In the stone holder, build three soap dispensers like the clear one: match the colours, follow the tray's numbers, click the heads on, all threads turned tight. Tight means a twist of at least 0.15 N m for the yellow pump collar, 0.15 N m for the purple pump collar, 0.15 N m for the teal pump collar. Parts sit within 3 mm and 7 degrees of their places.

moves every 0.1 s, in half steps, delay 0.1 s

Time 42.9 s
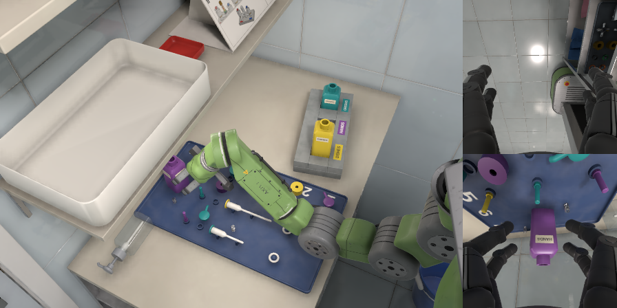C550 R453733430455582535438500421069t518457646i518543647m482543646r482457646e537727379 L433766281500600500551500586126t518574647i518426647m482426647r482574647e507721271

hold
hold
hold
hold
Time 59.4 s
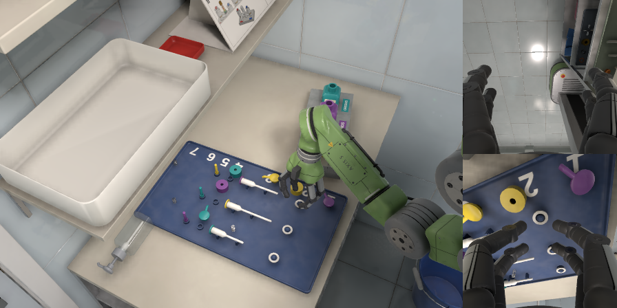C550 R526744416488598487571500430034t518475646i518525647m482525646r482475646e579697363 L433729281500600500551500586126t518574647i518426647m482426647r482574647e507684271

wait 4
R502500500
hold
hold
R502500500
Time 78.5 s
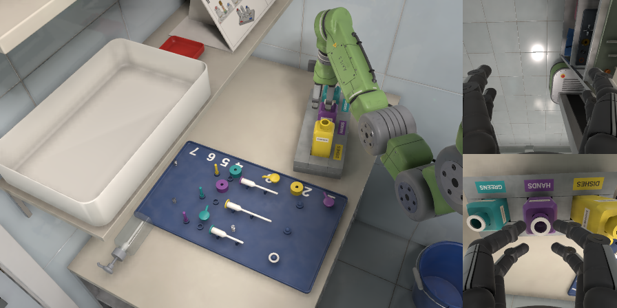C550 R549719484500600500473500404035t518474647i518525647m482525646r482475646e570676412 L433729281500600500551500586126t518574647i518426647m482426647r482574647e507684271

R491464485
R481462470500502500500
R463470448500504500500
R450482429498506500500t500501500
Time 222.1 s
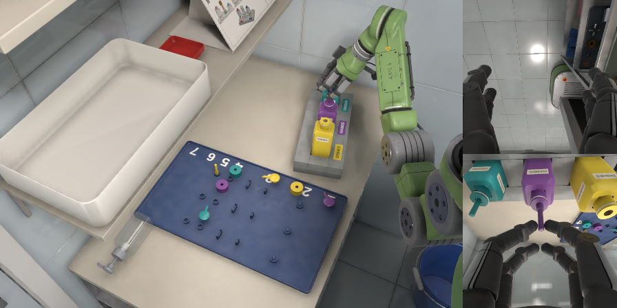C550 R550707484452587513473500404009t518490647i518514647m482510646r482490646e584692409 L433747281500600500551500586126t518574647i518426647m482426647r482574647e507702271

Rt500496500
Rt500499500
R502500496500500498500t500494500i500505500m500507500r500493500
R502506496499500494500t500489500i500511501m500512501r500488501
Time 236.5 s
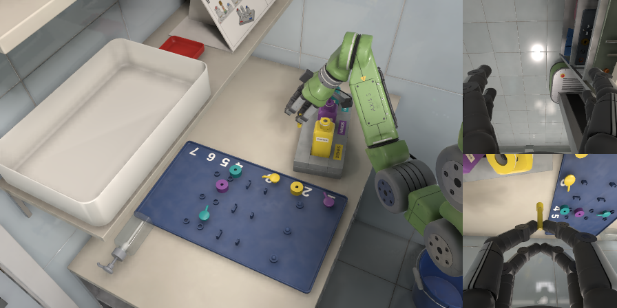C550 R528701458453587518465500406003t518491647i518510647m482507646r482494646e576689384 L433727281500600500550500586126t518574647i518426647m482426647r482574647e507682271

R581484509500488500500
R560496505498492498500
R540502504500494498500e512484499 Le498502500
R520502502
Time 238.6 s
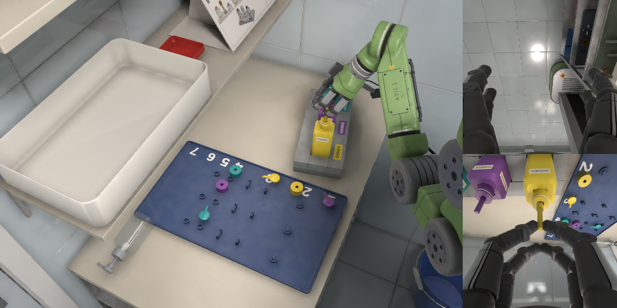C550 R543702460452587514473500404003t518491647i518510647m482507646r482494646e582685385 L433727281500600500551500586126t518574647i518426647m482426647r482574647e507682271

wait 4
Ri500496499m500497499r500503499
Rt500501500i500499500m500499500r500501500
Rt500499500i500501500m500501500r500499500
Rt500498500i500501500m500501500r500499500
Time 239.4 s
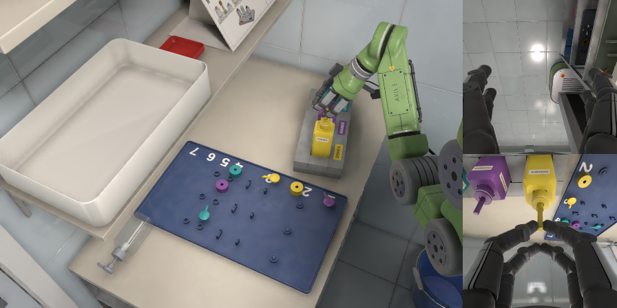C550 R543702460452587514473500404004t518491647i518511647m482507646r482494646e582685385 L433727281500600500551500586126t518574647i518426647m482426647r482574647e507682271

Rt500498500i500502500m500502500r500498500
Rt500497500i500502500m500503500r500497500
Rt500495500i500505500m500506500r500493500
Ri500504499m500506500r500493500
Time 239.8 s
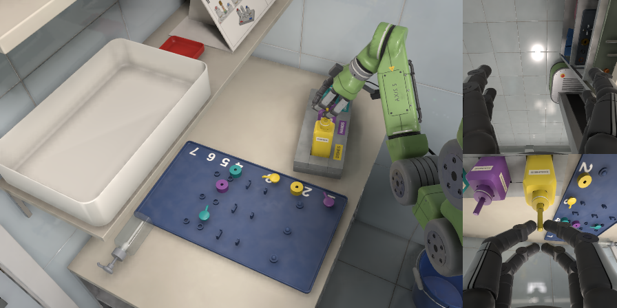C550 R543702460452587514473500404011t518487647i518514647m482511646r482490646e582685385 L433727281500600500551500586126t518574647i518426647m482426647r482574647e507682271

Ri500502499
hold
Rt500498499i500502500m500503500r500497500
R502504498498500498500t500493499i500507500m500508500r500492500
R502510498497500492500t500487499i500513500m500513500r500487500
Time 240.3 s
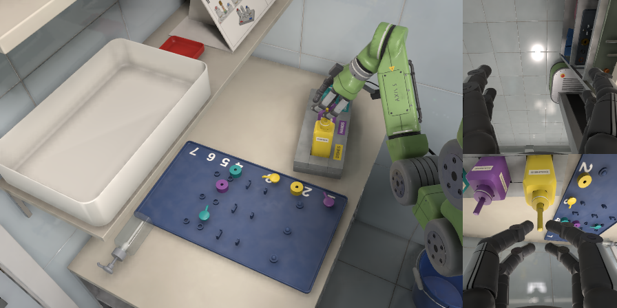C550 R543702460452587514473500404016t518484647i518516646m482515646r482485646e582685385 L433727281500600500551500586126t518574647i518426647m482426647r482574647e507682271

R502514498497500490500t500484500i500516500m500517500r500483500
R504516496497500488500t500483500i500518500m500519500r500481500
R504518496497500488500t500486500i500515500m500515500r500485500
R504518496497500488500
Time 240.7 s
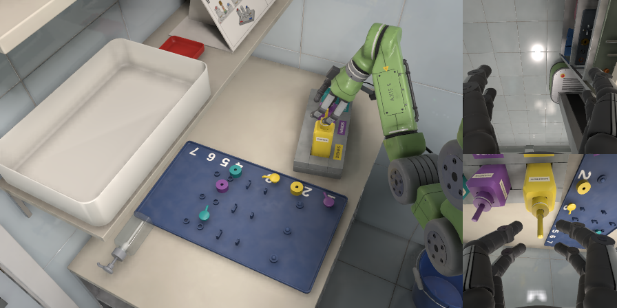C550 R544706460459591511473500404054t518464646i518535646m482535646r482465647e581684385 L433727281500600500551500586126t518574647i518426647m482426647r482574647e507682271

R504518498497500488500
R502516498497500486500
R502516498495500486500
R504516498497500488500
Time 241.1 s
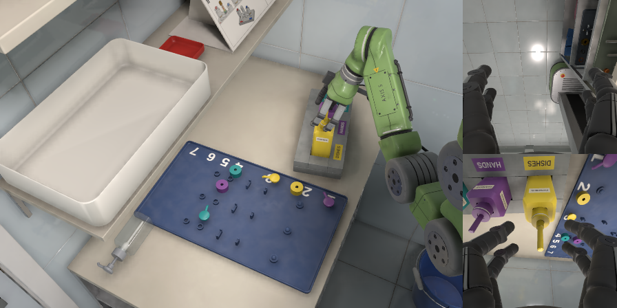C550 R545709460467594509473500404067t518458646i518541646m482541646r482459646e580683386 L433727281500600500551500586126t518574647i518426647m482426647r482574647e507682271

R504518496497500488500
R502520496497500488500
R502518498497500488500
R504520496495500486500
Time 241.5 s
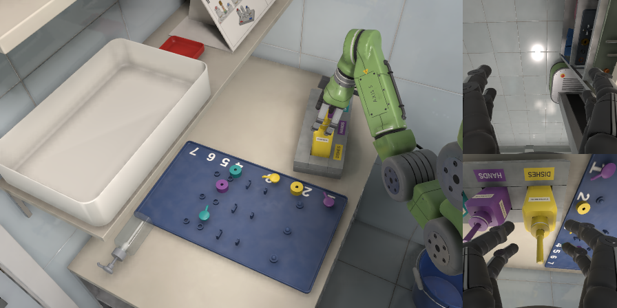C550 R545713459476597507473500404067t518458646i518542646m482541646r482459646e578682386 L433727281500600500551500586126t518574647i518426647m482426647r482574647e507682271

R504524496496500482500
R504532498494500477500
R504538496494500477500
R504540496494500479500
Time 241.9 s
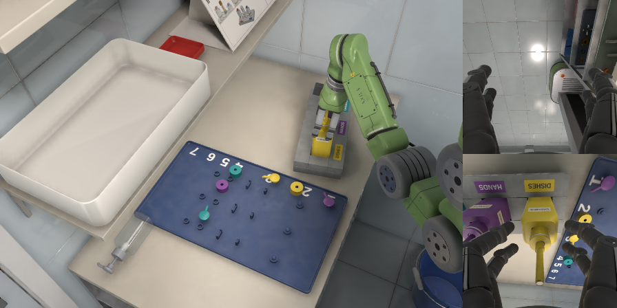C550 R546720459492600502473500404067t518458646i518542646m482541646r482459646e575681388 L433727281500600500551500586126t518574647i518426647m482426647r482574647e507682271

R504538496495500486500
R502530498
R502526498
R502532496
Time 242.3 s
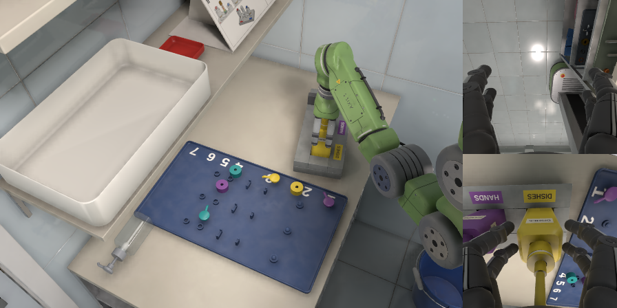C550 R547726459500600500474500404067t518458646i518542646m482541646r482459646e573682389 L433727281500600500551500586126t518574647i518426647m482426647r482574647e507682271

R502536498
R502532500
R502528498
R502524496
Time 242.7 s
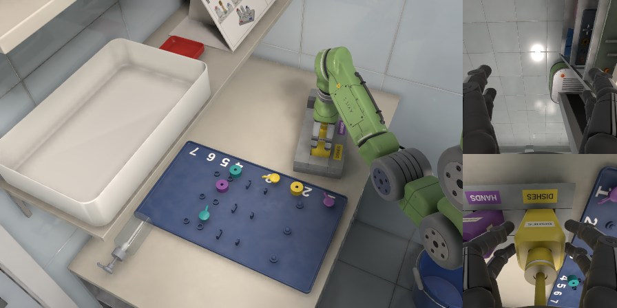C550 R547730459500600501474501404067t518458646i518542646m482541646r482459646e573684389 L433727281500600500550500586126t518574647i518426647m482426647r482574647e507682271

R502512498
R504496498
R504474498
R502450498
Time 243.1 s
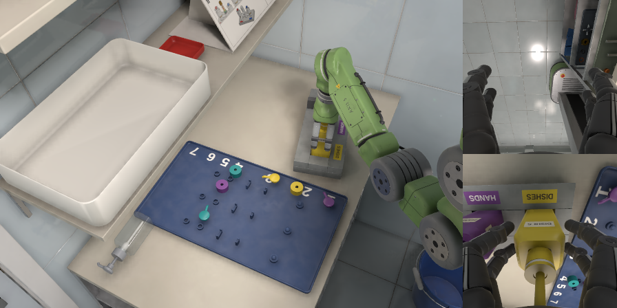C550 R547730459500600500473500404067t518458646i518542646m482541646r482459646e573684389 L433728281500600500551500586126t518574647i518426647m482426647r482574647e507682271

R502432498
R502430496
R502446496
R500466498
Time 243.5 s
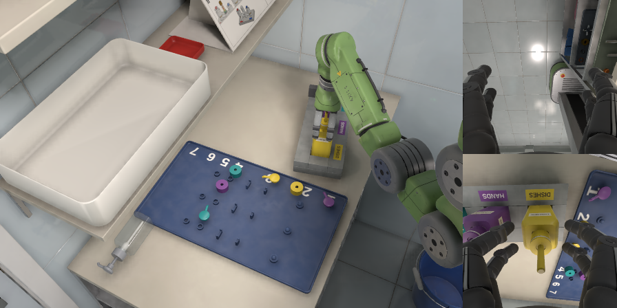C550 R547716459500600500473500404067t518458646i518542646m482541646r482459646e573675390 L433727281500600500551500586126t518574647i518426647m482426647r482574647e507682271

R500484500
hold
hold
hold
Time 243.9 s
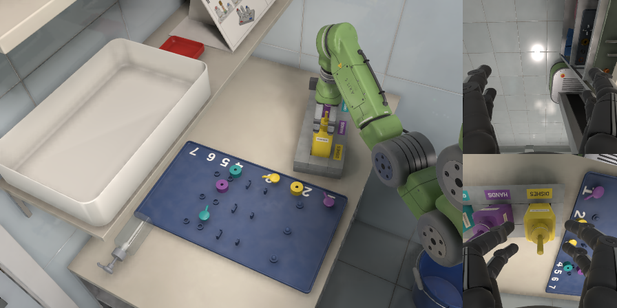C550 R547713459500600500474500404067t518458646i518542646m482541646r482459646e573674390 L433727281500600500550500586126t518574647i518426647m482426647r482574647e507682271

R502486496
R502470496
R502452498
R500444498t500503500i500497500m500497500r500503500
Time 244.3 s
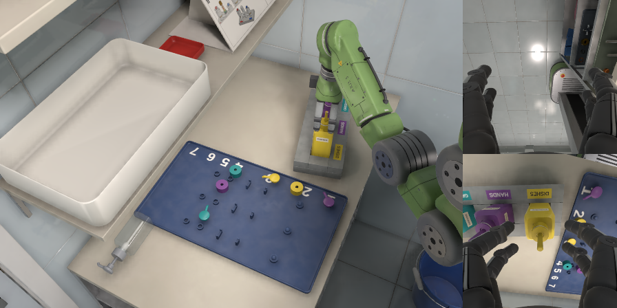C550 R547710459500600500474500404067t518458646i518542646m482541646r482459646e573672390 L433727281500600500551500586126t518574647i518426647m482426647r482574647e507682271

R492456501502504500500t500509500i500491500m500491500r500508500
R482476502502510502500t500505500i500496500m500497500r500504500
R467500505500520504500t500508499i500487498m500487498r500513498
R453520506500528504500t500501500i500498500m500498500r500502500
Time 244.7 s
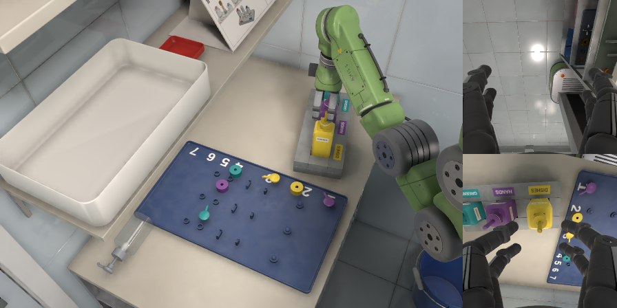C550 R545702459499600500470500405055t518465646i518536646m482536646r482464647e572666391 L433727281500600500551500586126t518574647i518426647m482426647r482574647e507682271

R442536501501532506500t500504501i500496501m500496501r500505501
R436544494503536506500t500504500i500495500m500495500r500506500e478546500
R433548488505536509500t500516497i500477494m500477494r500524494e479538488
R429550485507536509500t500501500i500499500m500499500r500502500
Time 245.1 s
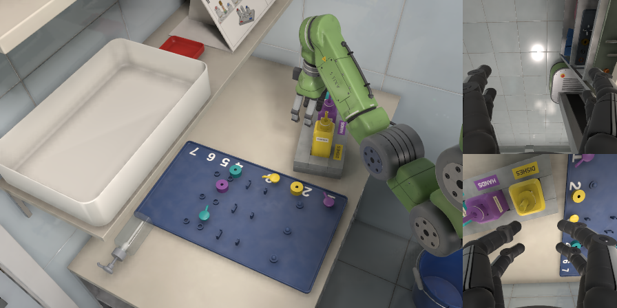C550 R533709460496600501449499414046t518469647i518531646m482530646r482470647e567673394 L433727281500600500551500586126t518574647i518426647m482426647r482574647e507682271

R429552483507538509500t500498501r500494501
R429552483507538507500
R427554481507536507500
R428554479509536507500t500499500
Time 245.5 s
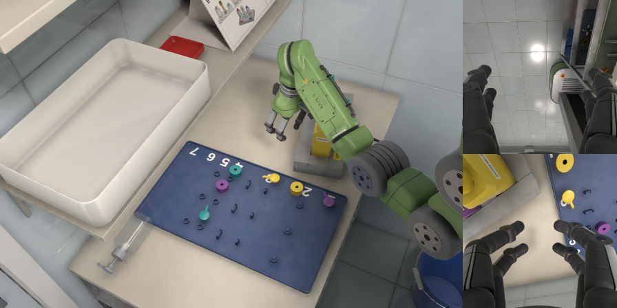C550 R517720457493599508428500431040t518471646i518528646m482528646r482473646e562683391 L433727281500600500550500586126t518574647i518426647m482426647r482574647e507683271

R430554477509536507500
R430552475509536507500
R430552475509538507500
R430550475510538505500
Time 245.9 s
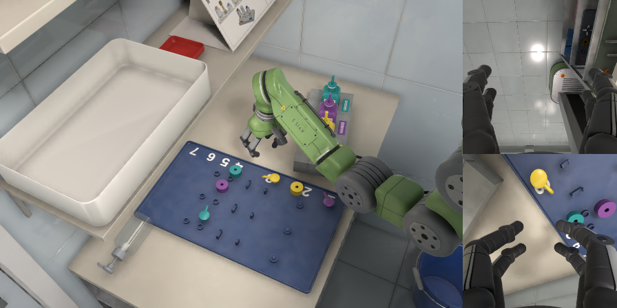C550 R501732453492598516412501453043t518471646i518529646m482529646r482471646e556692387 L433727281500600500551500586126t518574647i518426647m482426647r482574647e507683271

R432546474508534505500
R438542476508530505500
R455530484506524503500
R475518490504516500500
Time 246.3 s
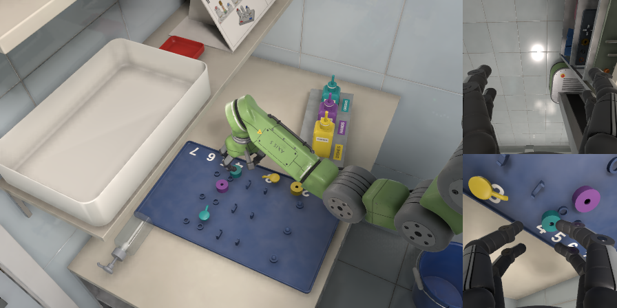C550 R487742448494597523403500477043t518471646i518529646m482529646r482471646e549696384 L433727281500600500551500586126t518574647i518426647m482426647r482574647e507683271

R490508495
hold
R502498498
hold
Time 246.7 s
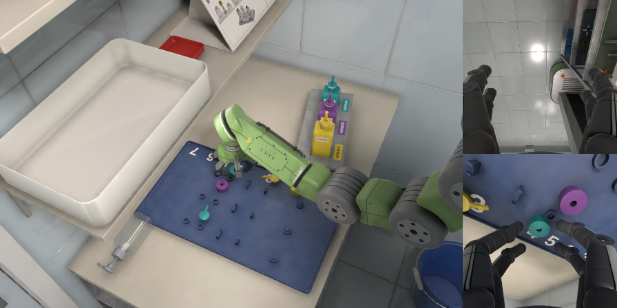C550 R483745447496597525401501484043t518470646i518529646m482529646r482471646e546695384 L433727281500600500551500586126t518574647i518426647m482426647r482574647e507683271

R502500500
R502506504
R501512510
R500520518
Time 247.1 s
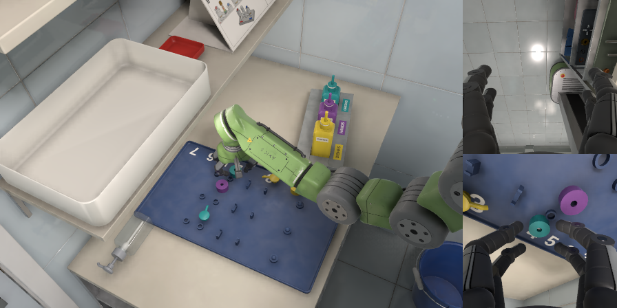C550 R483746447496597525401500483043t518471646i518529646m482529646r482471646e546695384 L433727281500600500550500586126t518574647i518426647m482426647r482574647e507683271

R500526526
R500524522
R501516514
R499508506
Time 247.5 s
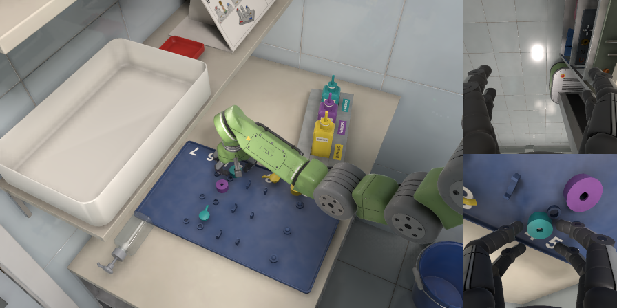C550 R482751451496597525401501483043t518470646i518529646m482529646r482471646e545695387 L433727281500600500551500586126t518574647i518426647m482426647r482574647e507683271

hold
R502498498
Rt500503500i500498500m500498500r500502500
Rt500508500i500492500m500492500r500508500
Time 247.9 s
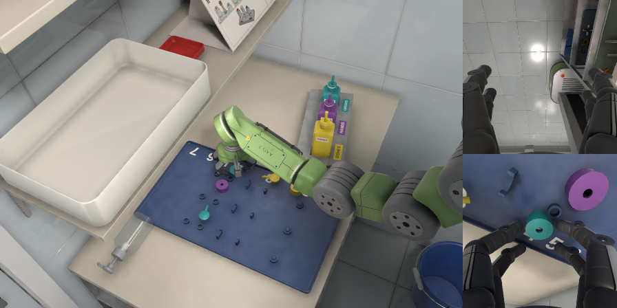C550 R482752452496597525401500483043t518470646i518529646m482529646r482471646e544695387 L433727281500600500551500586126t518574647i518426647m482426647r482574647e507683271

Rt500512500i500488500m500488500r500511500
Rt500511500i500488500m500489500r500511500
Rt500501499i500497499m500499499r500501499
Rt500504497i500492496m500497498r500503498
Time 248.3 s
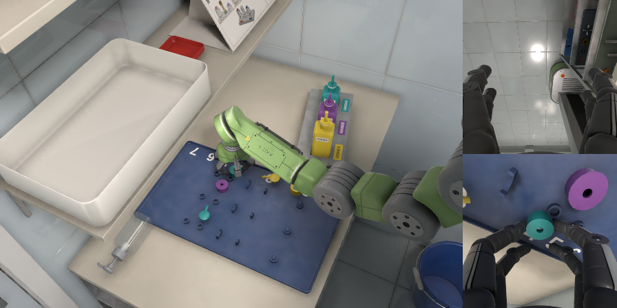C550 R482752452496597525401500483031t518477648i518524648m482519647r482480646e544695387 L433727281500600500551500586126t518574647i518426647m482426647r482574647e507683271

Rt500508496i500486494m500493496r500507496
Ri500488496
Rt500511497i500487497m500493498r500507498
hold
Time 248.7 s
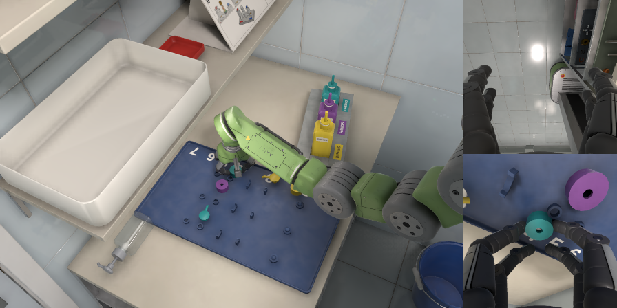C550 R482752452496597525401500483030t518477646i518523646m482513643r482486643e544695387 L433727281500600500551500586126t518574647i518426647m482426647r482574647e507683271

hold
hold
hold
R502486500
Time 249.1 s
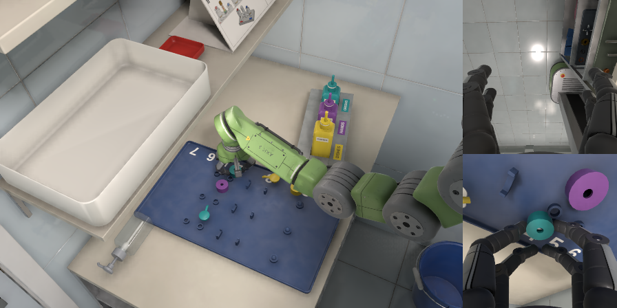C550 R482752452496597525401500483030t518478646i518524647m482510642r482490642e544695387 L433727281500600500551500586126t518574647i518426647m482426647r482574647e507683271

R506472503500498502500
R521460508502492502500t500509497i500485495
R539456518502486502500
R557452535502476502500
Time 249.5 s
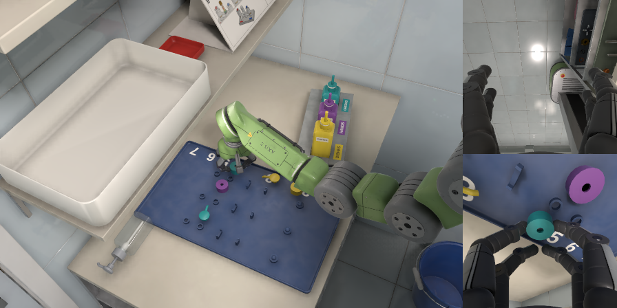C550 R485746454494596526402499479030t518478646i518524647m482510642r482490642e548695387 L433728281500600500551500586126t518574647i518426647m482426647r482574647e507683271

R572450549500468502500
R581450558500466500500
R583452560500464498500
R581454562500464498500
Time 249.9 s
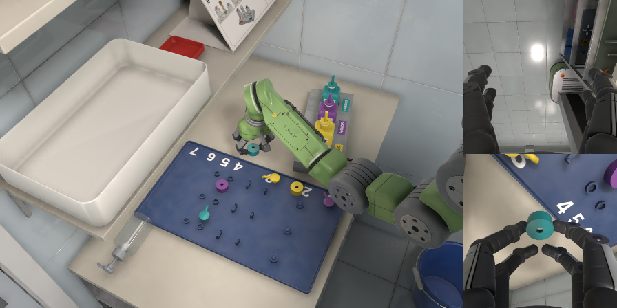C550 R498737463488596525408498461030t518478646i518523646m482510642r482490642e554695390 L433727281500600500551500586126t518574647i518426647m482426647r482574647e507683271

R581454562500464498500
R581452562500464498500
R583452560500464498500
R583452560500466498500
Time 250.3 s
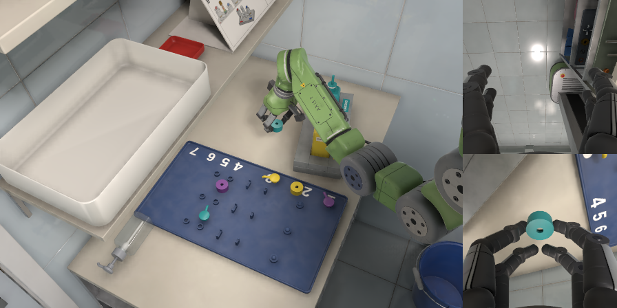C550 R515727476483596520422499438030t518478646i518523646m482510642r482490642e561689399 L433727281500600500550500586126t518574647i518426647m482426647r482574647e507683271

R581452562500466498500
R581452562500466498500
R581454562500466498500
R583456562500464498500
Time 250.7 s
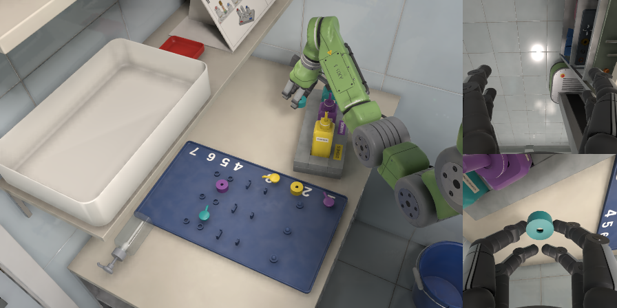C550 R532717490479597515440499420030t518478646i518523646m482510642r482490642e568680410 L433727281500600500550500586126t518574647i518426647m482426647r482574647e507683271

R581458560502464498500
R575468555502468500500
R568480548502472500500
R549492535502480500500
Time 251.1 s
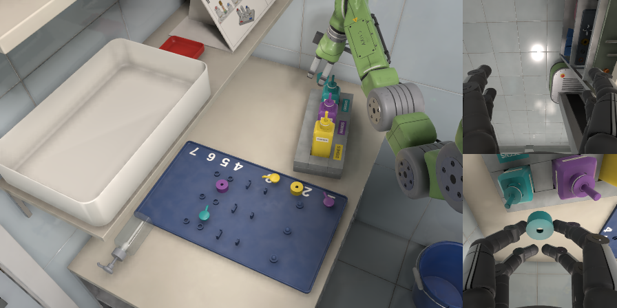C550 R548709503476597509463500407030t518478646i518523646m482510642r482490642e576666423 L433727281500600500551500586126t518574647i518426647m482426647r482574647e507683271

R530498521502486500500
R513500507
hold
hold
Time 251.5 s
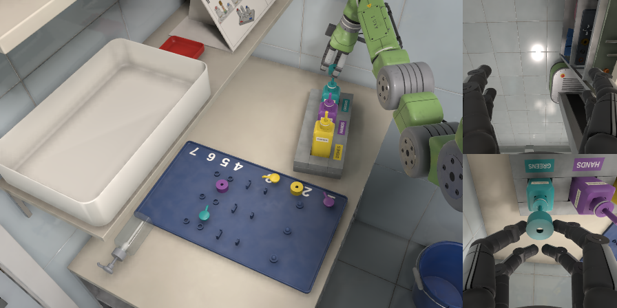C550 R556709509475597506474500404030t518478646i518523646m482510642r482490642e579659428 L433727282500600500551500586126t518574647i518426647m482426647r482574647e507683271

R500496496
hold
hold
R500508496
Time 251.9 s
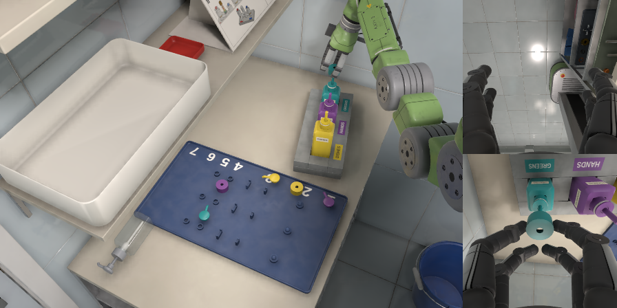C550 R556709509475597507473500404030t518478646i518523646m482510642r482490642e579659428 L433727281500600500550500586126t518574647i518426647m482426647r482574647e507683271

R500520496
R502526496
R502522496
R500518496
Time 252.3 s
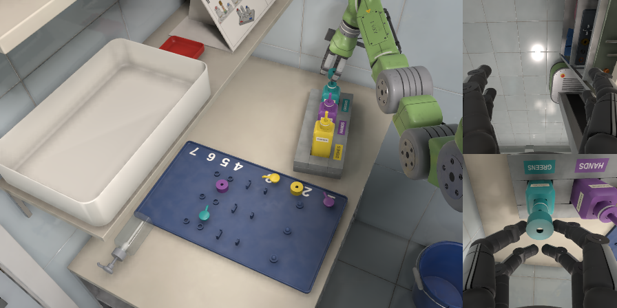C550 R556713509475597507473500404030t518478646i518523646m482510642r482490642e579661428 L433727281500600500551500586126t518574647i518426647m482426647r482574647e507683271

R500514496
hold
hold
R500498496
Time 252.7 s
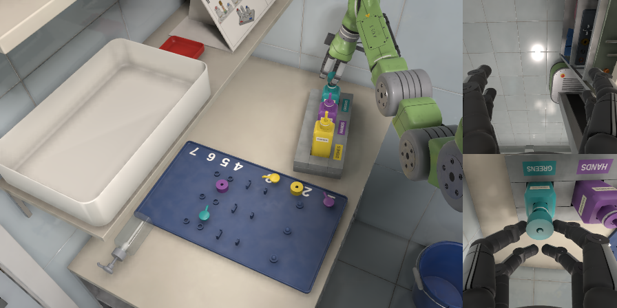C550 R556716509475597507473500404030t518478646i518523646m482510642r482490642e579663427 L433727281500600500551500586126t518574647i518426647m482426647r482574647e507683271

hold
R500500498
R502506498e500494502
R502514496
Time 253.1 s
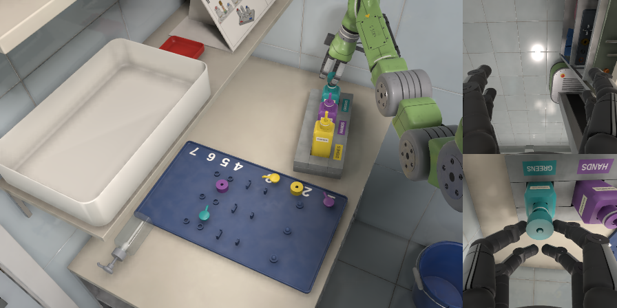C550 R556717509475597507473500404030t518478646i518523646m482510642r482490642e579663427 L433727281500600500550500586126t518574647i518426647m482426647r482574647e507683271

R503518494
R503518494
R500514496
R500512496
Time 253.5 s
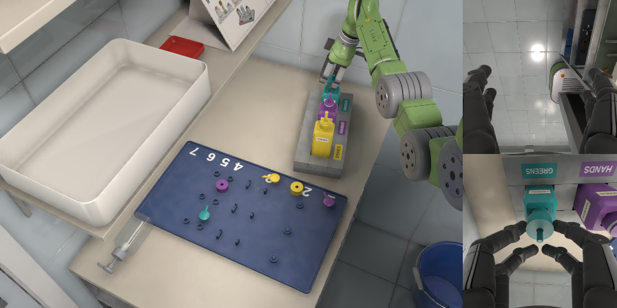C550 R556721508475597507473500404030t518478646i518523646m482510642r482490642e580664427 L433727281500600500550500586126t518574647i518426647m482426647r482574647e507682271

R500506498
hold
hold
hold
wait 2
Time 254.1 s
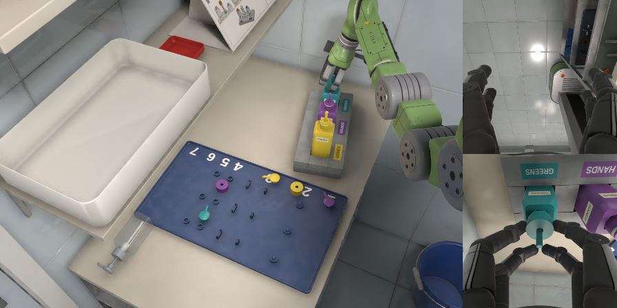C550 R556722508475597507473500404030t518478646i518523646m482510642r482490642e580665427 L433727281500600500551500586126t518574647i518426647m482426647r482574647e507682271

hold
R501496494
hold
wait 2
Rt500507498i500489497
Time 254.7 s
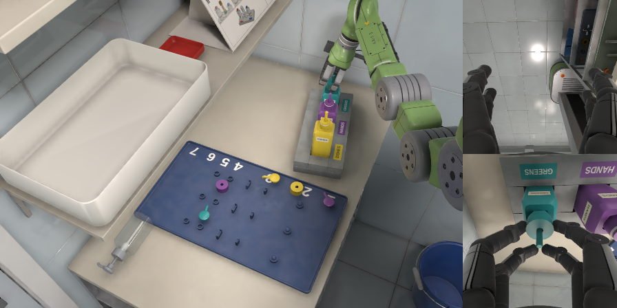C550 R556722508475597507473500404031t518476646i518524646m482510642r482490642e580665427 L433727281500600500551500586126t518574647i518426647m482426647r482574647e507682271

Rt500502499i500496499
Rt500499500i500501500m500501500r500499500
Rt500499500m500502500r500498500
Rt500499500i500502500m500503500r500497500
Rt500498500i500502500m500503500r500497500
Rt500494500i500506500m500509502r500491502
Rm500514503r500487503
